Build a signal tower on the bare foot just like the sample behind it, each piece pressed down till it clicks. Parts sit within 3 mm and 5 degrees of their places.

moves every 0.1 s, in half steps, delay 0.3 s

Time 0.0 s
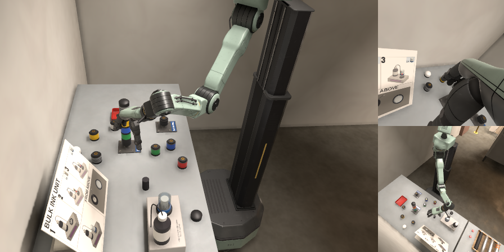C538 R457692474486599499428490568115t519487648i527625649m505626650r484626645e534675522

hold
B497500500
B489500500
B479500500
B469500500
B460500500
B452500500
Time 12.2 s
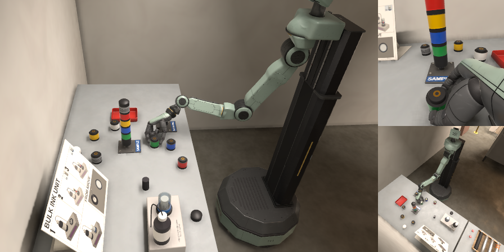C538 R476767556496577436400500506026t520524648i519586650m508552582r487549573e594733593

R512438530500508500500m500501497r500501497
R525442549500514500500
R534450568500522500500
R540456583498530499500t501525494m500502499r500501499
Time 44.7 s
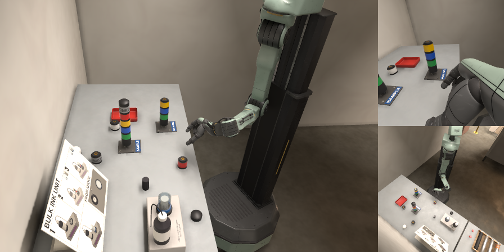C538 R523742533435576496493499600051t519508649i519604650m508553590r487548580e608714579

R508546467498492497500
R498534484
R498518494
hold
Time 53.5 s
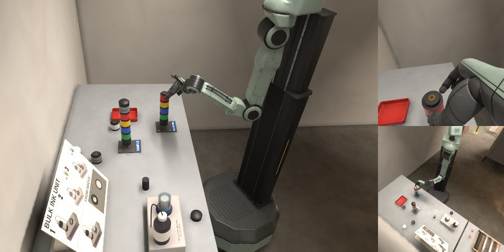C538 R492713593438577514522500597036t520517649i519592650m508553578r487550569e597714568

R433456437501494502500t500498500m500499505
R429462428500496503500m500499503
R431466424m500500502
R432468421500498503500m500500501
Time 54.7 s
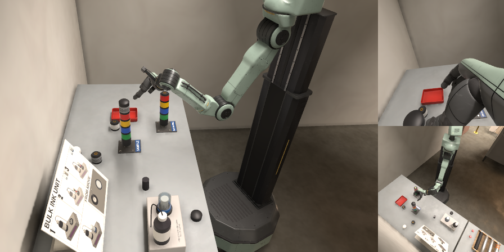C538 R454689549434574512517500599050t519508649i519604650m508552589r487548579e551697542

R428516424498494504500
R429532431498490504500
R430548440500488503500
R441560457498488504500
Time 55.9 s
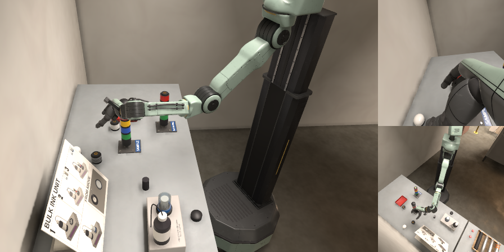C538 R420706518430571503504500600050t519508649i519604650m508552589r487548579e536679529

R500502500
R500510500e500510500
R500522500e500522500
R500532500e500534500
R500540500e500540500
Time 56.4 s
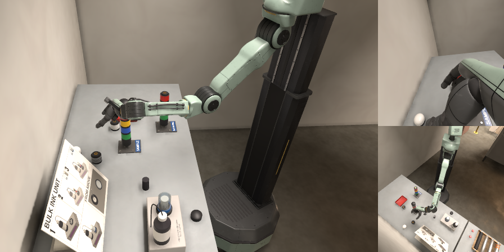C538 R420707518430571502504500600050t519508649i519604650m508552589r487548579e536680529

R500548500e501544502
R500554500e501544502
R500548500e500542500
R500542500e500542500
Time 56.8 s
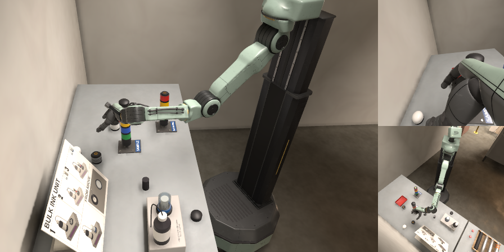C538 R420715518430571502504500600050t519508649i519604650m508552589r487548579e536688530

R500540500e500542500
R500540500e500542500
R500542500e500542500
R500542500e500542500
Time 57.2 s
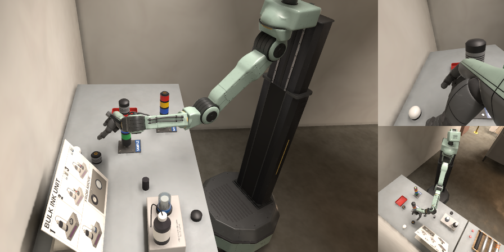C538 R420725518430571502504500600050t519508649i519604650m508552589r487548579e536698530

R500542500e500542500
R500542500e500542500
R500540500e500542500
R500542500e500542500
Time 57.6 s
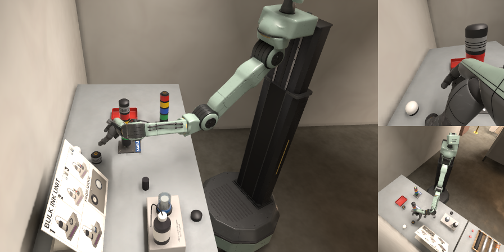C538 R420735518430571502504500600050t519508649i519604650m508552589r487548579e536707530

R500540500e500542500
R500542500e500542500
R500540500e500542500
R500540500e500542500
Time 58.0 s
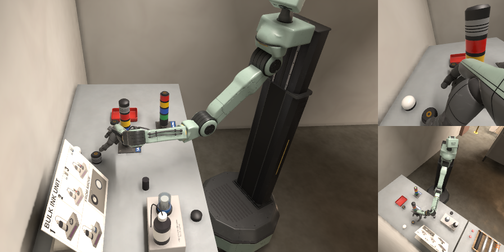C538 R420744518430571502504500600050t519508649i519604650m508552589r487548579e536716530

R500536500e500542500
R500530500e500540500
R500518500e500526500
hold
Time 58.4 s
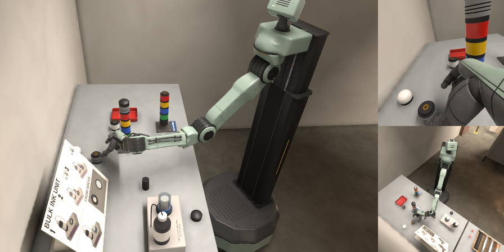C538 R420753518430571502503500600050t519508649i519604650m508552589r487548579e536725530

hold
hold
hold
R490512500t500501500i500498500
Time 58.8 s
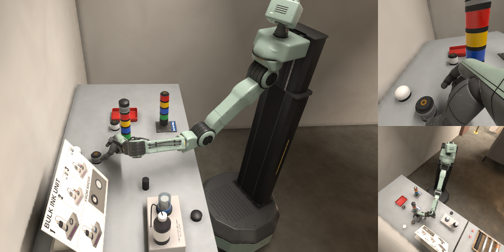C538 R420756518430571502503500600050t519508649i519604650m508552589r487548579e536729529

R480522500t500504500i500495500
R471528501
R468534501t500504500i500495500
R467534499t500504500i500495500
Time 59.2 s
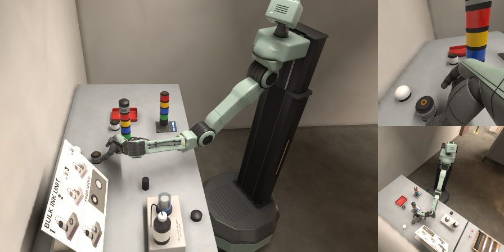C538 R418758518430571502504500600048t519509649i519602650m508552589r487548579e534727529

R470532500t500504500i500495500
R477524502t500504500i500495500
R486516501t500504500i500495500
R493508500t500504500i500495500
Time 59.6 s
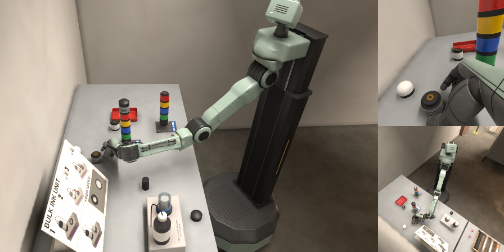C538 R412765518430571503504500600041t519514649i519596650m508552589r487548579e528718527

Rt500504500i500495500
Rt500504500i500495500
Rt500504500i500495500
Rt500504500i500495500
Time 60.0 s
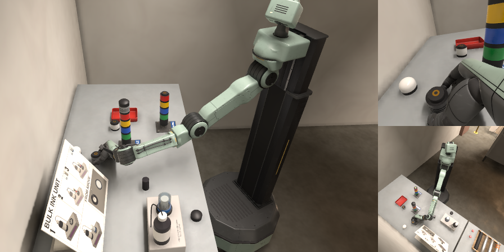C538 R409768519430571503504500600034t519518649i520590650m508552589r487548579e525714527

Rt500501500i500499500
Rt501510498i501490498m500500498r500500499
Rt502520496i503481495m500500496r500500496
Rt502526494i504474493
Ri504476494m500500496r500500496
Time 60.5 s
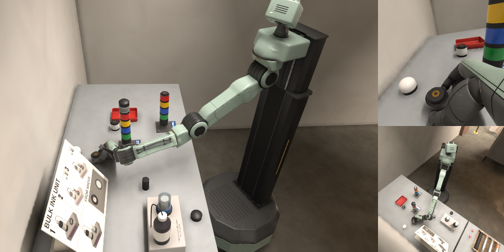C538 R409768518430571502504500600029t519522649i520587650m508552589r487548579e525714527

Rt502526494i503475493m500500496r500500497
R500494500m500500496r500500497
R500486500m500500496r500500497e500486500
R500476500m500500496r500501497e500472500
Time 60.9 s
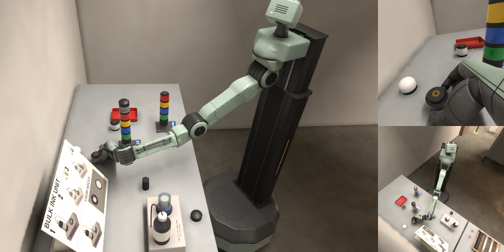C538 R409768518430571502504500600026t520523648i520585650m508552583r487548574e525714527

R500466500e500462500
R503460500m500500497r500501497e501462502
R500452500e501460502
R500450500m500501498r500501498e501464502
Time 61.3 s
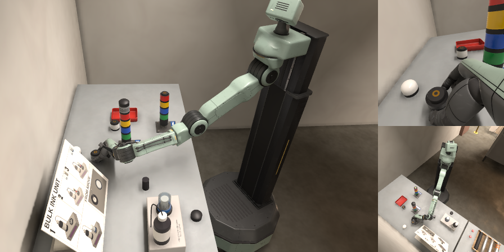C538 R409763518430571502504500600026t520523648i520585650m508553579r487549571e525709527

R500454500e501464502
R500460500m500501499r499502499e500462500
R500460500e500462500
R500462500e500462500
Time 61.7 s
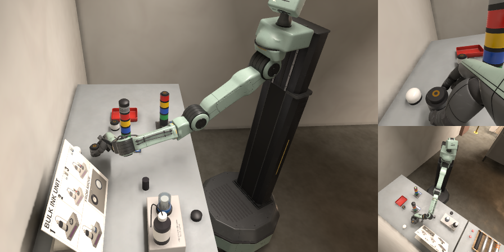C538 R409753518430571502504500600027t520523648i520585650m508553576r487550568e526701527

R500464500e500462500
R500462500e500462500
R500462500e500462500
R503464500e500462500
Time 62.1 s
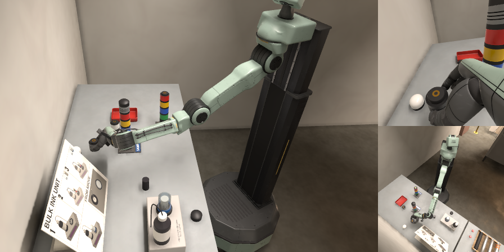C538 R409744518430571502504500600027t520523648i520585650m508554576r486552568e525692527

R500460500e500460500
R500460500e500462500
R500462500e500462500
R500460500e500462500
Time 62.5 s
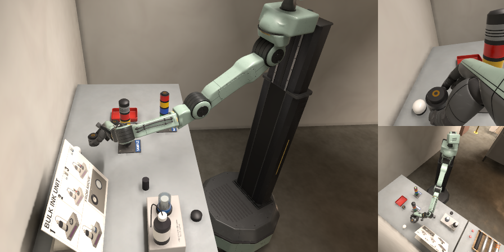C538 R409735518430571502504500600027t520523648i520585650m508554576r486552568e526684527

R500460500e500462500
R501462502e500462500
R501462502e500460500
R500458500e500460500
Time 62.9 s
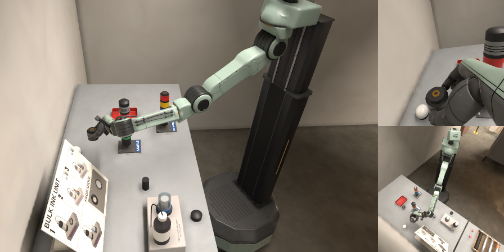C538 R409727518430571502504500600027t520523648i520585650m508554576r486552568e526675527

R502460499e500460500
R502460499e500458500
R500458500e500456500
R500460500e499456498
